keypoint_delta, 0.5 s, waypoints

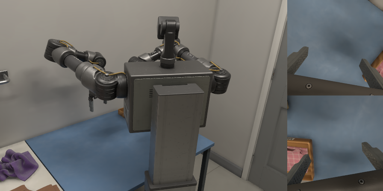R -31 760 1457, -5 100 8, -54 4 -84, 110. L -239 759 1499, -2 100 6, 55 -3 83, 110. Base. Camera 1755, 2 41 91, 100 -4 0

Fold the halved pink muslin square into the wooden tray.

R495498484499502496507499491 L482499476495503498507498490 B500500500
